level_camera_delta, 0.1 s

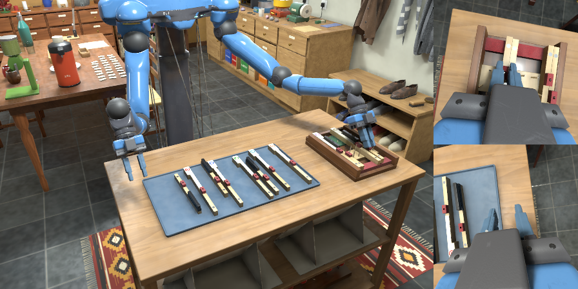R -269 647 874, 27 79 -55, -90 0 -44, 34. L 571 695 1111, 26 79 -56, -92 1 -40, 12. Base. Camera 775, -1 52 85, 100 2 0

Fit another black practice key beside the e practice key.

R500500500 L500504500500500500488 B500500500
